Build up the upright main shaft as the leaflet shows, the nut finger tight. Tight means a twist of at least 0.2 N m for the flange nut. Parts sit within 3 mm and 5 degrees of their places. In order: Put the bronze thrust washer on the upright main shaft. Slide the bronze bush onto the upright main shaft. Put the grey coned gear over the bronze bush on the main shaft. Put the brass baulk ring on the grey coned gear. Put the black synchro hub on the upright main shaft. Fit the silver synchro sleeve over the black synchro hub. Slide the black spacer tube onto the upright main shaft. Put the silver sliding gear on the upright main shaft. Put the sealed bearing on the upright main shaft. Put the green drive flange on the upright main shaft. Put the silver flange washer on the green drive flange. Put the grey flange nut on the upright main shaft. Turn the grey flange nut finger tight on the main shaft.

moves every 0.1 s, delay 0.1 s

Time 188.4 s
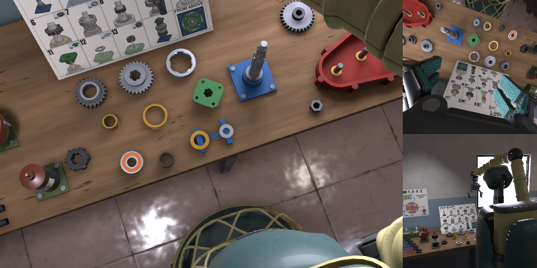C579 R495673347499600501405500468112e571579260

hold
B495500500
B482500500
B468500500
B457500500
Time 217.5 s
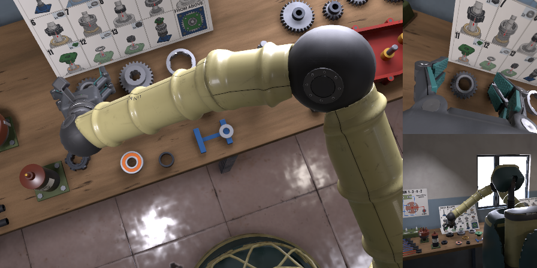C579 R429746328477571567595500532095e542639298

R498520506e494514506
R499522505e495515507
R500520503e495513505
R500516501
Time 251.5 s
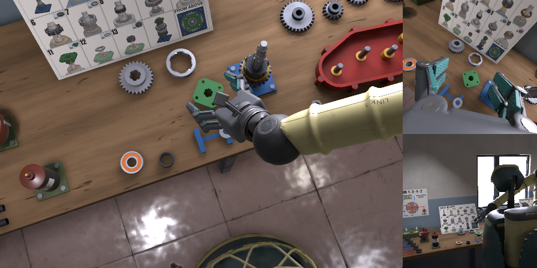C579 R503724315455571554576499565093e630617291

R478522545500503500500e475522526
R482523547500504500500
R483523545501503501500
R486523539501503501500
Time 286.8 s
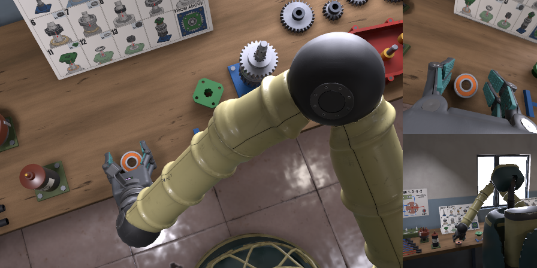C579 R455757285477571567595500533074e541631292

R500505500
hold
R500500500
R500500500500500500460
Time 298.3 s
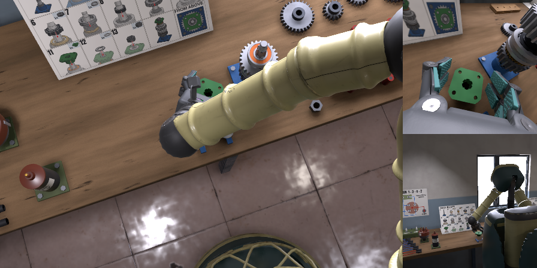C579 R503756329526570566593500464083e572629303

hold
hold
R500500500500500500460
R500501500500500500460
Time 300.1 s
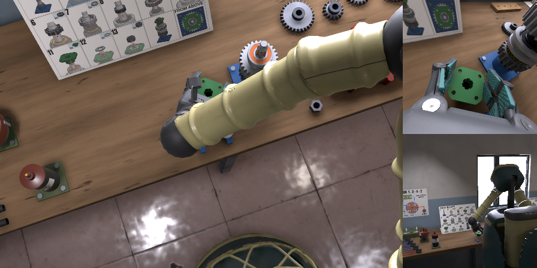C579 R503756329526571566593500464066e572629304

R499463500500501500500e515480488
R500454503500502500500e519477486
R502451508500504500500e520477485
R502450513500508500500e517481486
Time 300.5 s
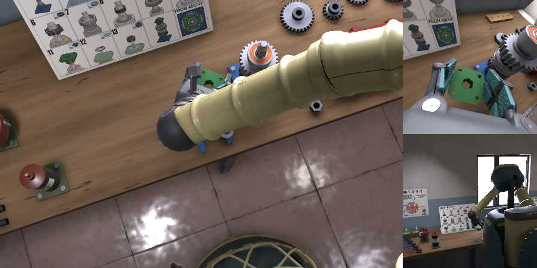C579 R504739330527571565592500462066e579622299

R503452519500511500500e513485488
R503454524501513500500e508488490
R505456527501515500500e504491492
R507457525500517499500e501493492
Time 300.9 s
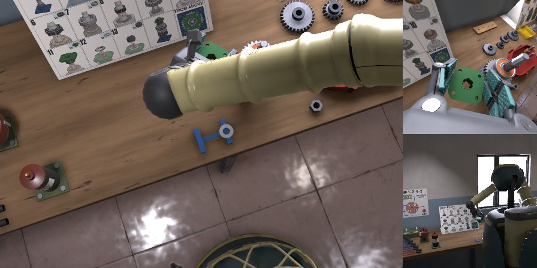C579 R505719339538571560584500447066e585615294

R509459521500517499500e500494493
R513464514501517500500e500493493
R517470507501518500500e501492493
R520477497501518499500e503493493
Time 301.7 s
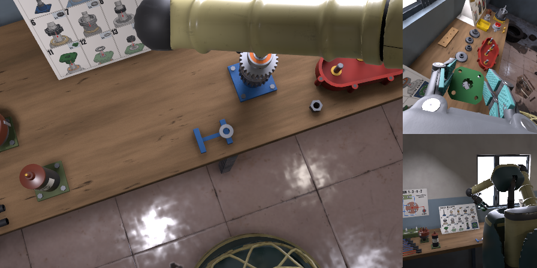C579 R521696342562571532545501411066e589608288

R525501491500511499500e505489487
R519504497500506500500
R514505502
R506503502500501500500
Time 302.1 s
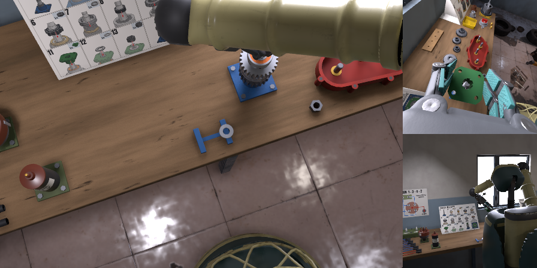C579 R531697340566571524533500406066e592604283

hold
R499499499
hold
hold
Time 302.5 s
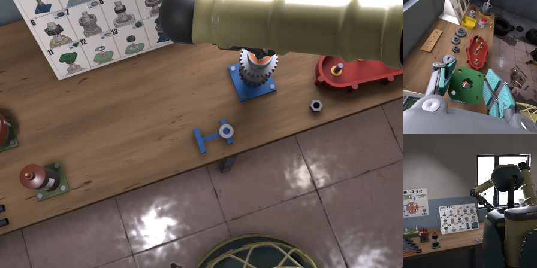C579 R532697340567571523533500405066e593604283

hold
R501502498
R503505496
R503507497
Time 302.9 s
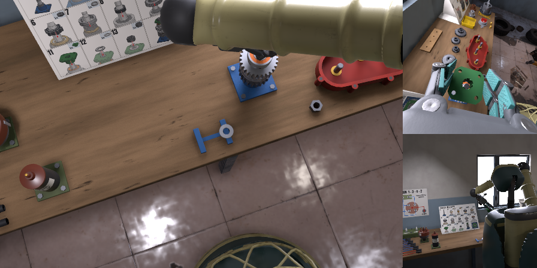C579 R532698339567571523533500405066e593604283

R501507498
R500509499
R500512499
R500511499499499500500
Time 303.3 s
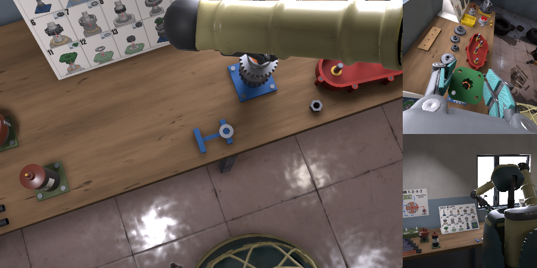C579 R533703339567571523533500405066e593605284

R499509499e499505506
R499509500500500500500e499505506
R500511500e497505505
R500514499e497505506
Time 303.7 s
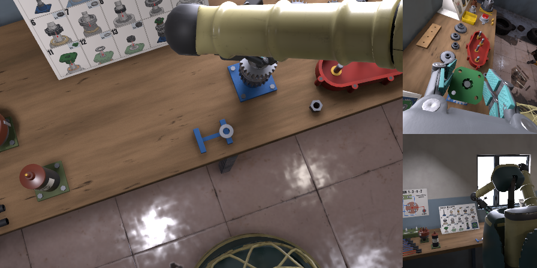C579 R533708339567571523533500406066e592607286

R500514499
R500511499
R500507499
hold
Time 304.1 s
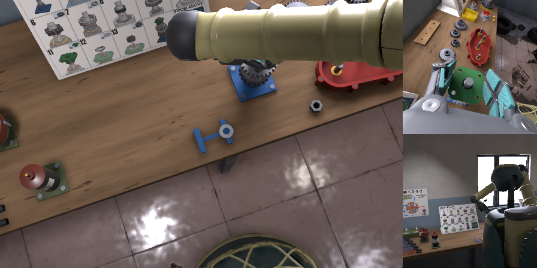C579 R533713339567571523533500406066e590609289

hold
R500499500500500500500
hold
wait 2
R500500500500500500514
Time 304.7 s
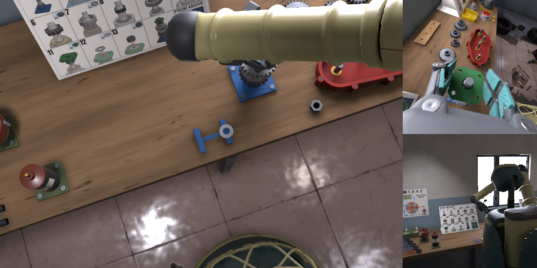C579 R533713339567570523533500406066e590609289

hold
hold
hold
R499499499
R496496498
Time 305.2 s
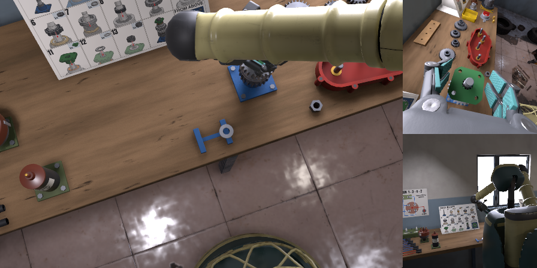C579 R533713339567570523533500406080e590609289

R492490496
R486480494
R483475492500498501500e496492491
R484478490500495500500e499492491
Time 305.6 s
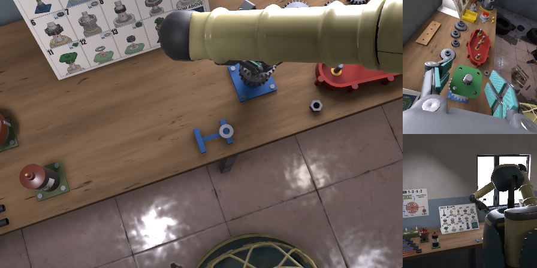C579 R529709337567570523533500406080e588607286

R488487489500491500474
R491495488500487500500
R494501486500485500500
R495506484500483500500
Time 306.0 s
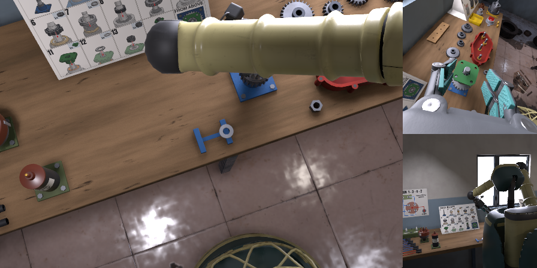C579 R524702333563571532545500411057e588603282

R495510484500482500500e510497497
R495513484500482500500e510499500
R495516485499482500500e509500500
R495517484499482500500e508500500
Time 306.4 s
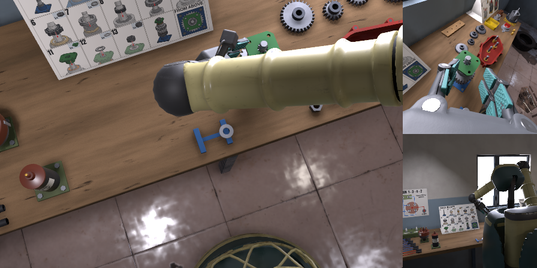C579 R521706326552570548567500426054e592602280

R494518483500482501500e507501501
R495519484500482501500e506501502
R495520484500483500500e505502504
R495520484500483500500
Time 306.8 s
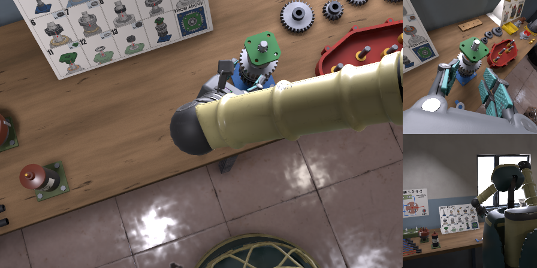C579 R519714319537570560585500448054e594602281

R494521484499482500500
R495520484499482501500
R495520484499482501500e505506507
R495521483500482500500e503508510
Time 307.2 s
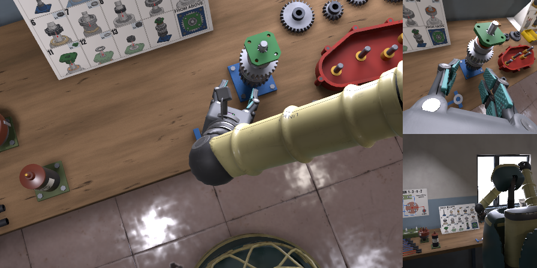C579 R517724312520571568596500472054e595603282

R494521483500482500500
R494521484499482500500
R495521485499483500500
R496522488500486501500e499513514
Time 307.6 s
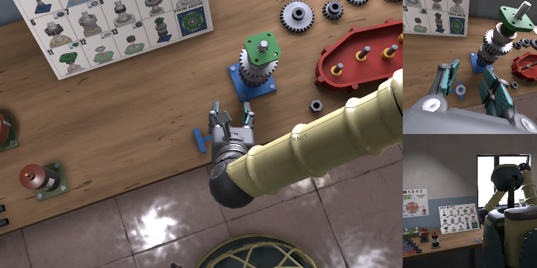C579 R514733305501571571600499499054e595606286

R497522492500490501500e497514515
R498518498500494500500e495512512
R499512500e495508509
Re498503504
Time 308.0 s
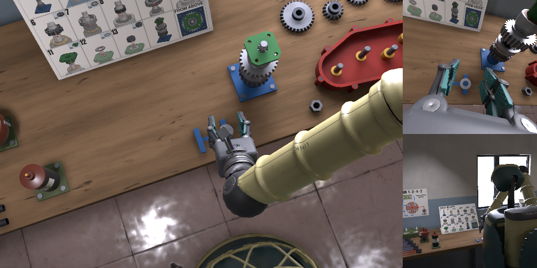C579 R513742301489571570599500515054e593612292

R500501500
hold
hold
R500503501500502500500
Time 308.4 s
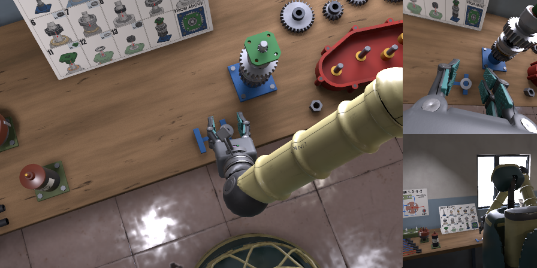C579 R513743301489571570599500516054e593613293

R501508502500504500500
R501517505500506500500
R501523507500509500500
R502525507500509500500e478519515
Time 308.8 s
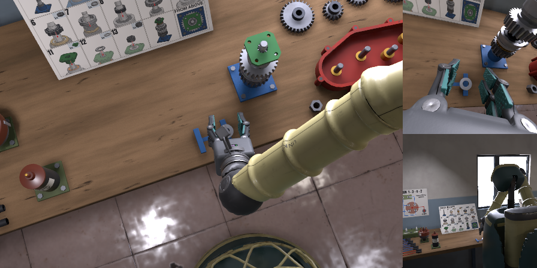C579 R513749303494571571600500508054e588615295

R502522505500508500500
R501517503500505500500
R500511500500502500500
R500505499
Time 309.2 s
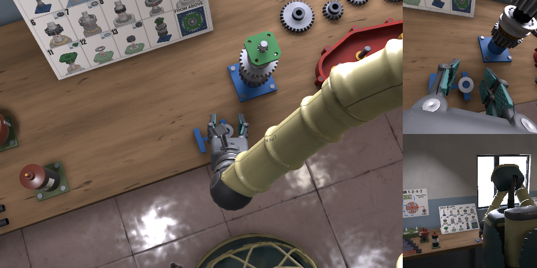C579 R514758305501571571600500499054e580622300

hold
hold
R500500500500500500460
R500500500500500500460
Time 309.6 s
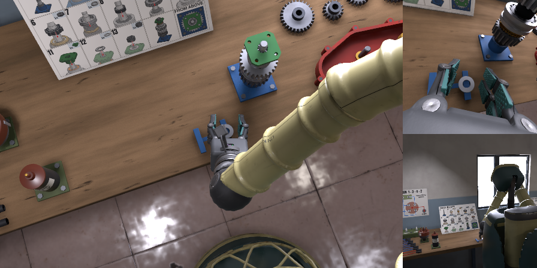C579 R514758305501571571600500498054e579623300

R500500500500500500460
R500500500500500500490
R500500500500500500490
R500500500500500500490
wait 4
R500494500
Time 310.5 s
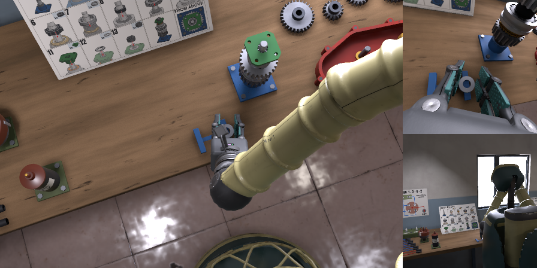C579 R514758305501571571600500498035e579623301

R500487500e509492495
R500476500e518485490
R501466502500499500500e525477483
R502458504500498500500e535473479
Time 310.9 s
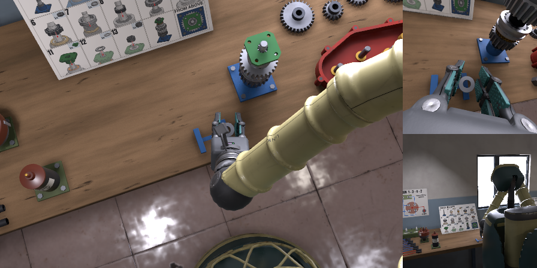C579 R514753305501571571600500498035e583619298

R504452508500498500500e543473476
R505450510500497500500e546475474
R505449511500496500500e548478474
R506451514500495500500e550484477
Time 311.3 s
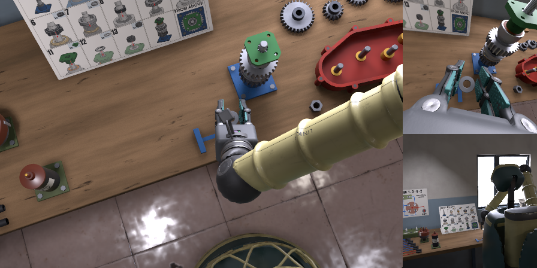C579 R516733308498571571600500502035e601608288

R508453519500494500500e552491479
R511457525500492500500e556499483
R514462529500491500500e558507488
R517468535501489500500e559515493
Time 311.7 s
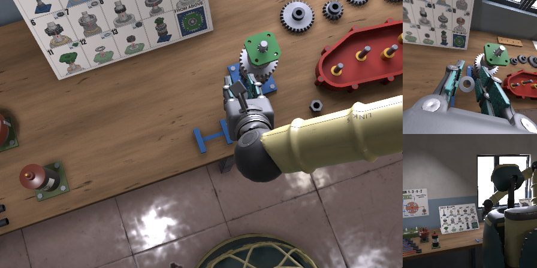C579 R519712316491571570599500512035e624603279

R518474539501487500500e557521496
R518484537500489500500e547522500
R515492532500492500500e533520502
R510499523501496500500
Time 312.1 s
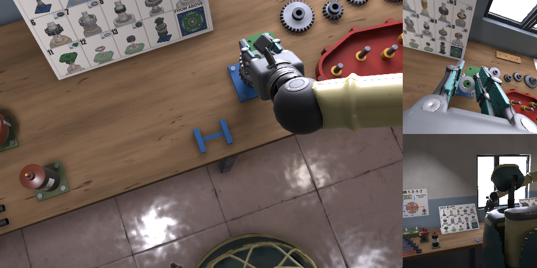C579 R527701332480571567596500529035e648611277

R506503513
R502502505
hold
hold
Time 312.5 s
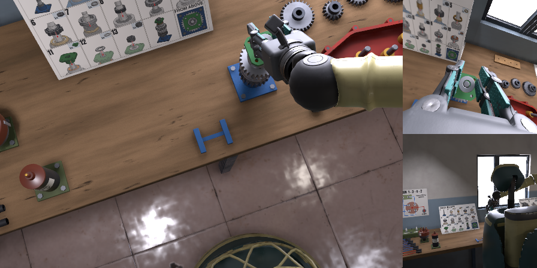C579 R530701339477571567595500532035e653615278

hold
hold
hold
R499500500
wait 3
R500503500500499500500
R500507501
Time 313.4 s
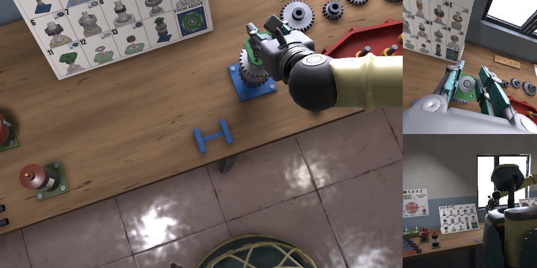C579 R530701339477571567595500532035e653615278

R500509502
R500508501
R500509500
R500510499
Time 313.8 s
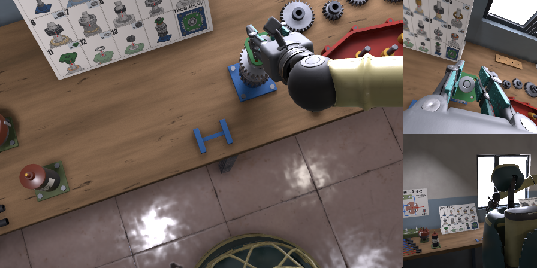C579 R530704340477571567594500533035e652616279

R499510500e498505506
R499507500e499504506
R500504500e499502503
Re500501501
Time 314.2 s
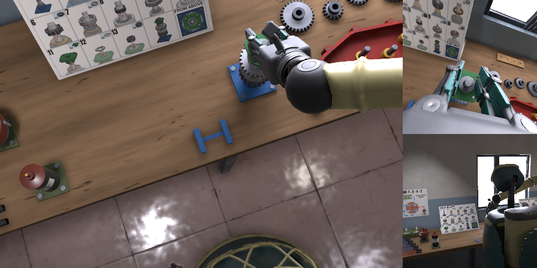C579 R530708340477571567594500533035e652618281

hold
hold
R500500500500500500500
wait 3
R499500500500500500515
hold
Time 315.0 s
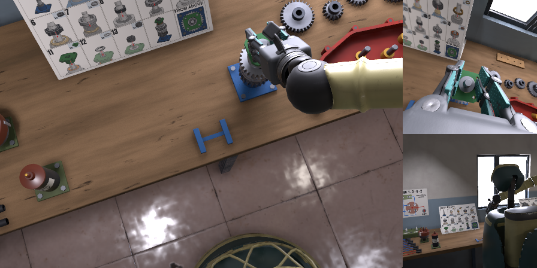C579 R530708340476571567594500533035e652618282

hold
hold
R501498498
R501495495
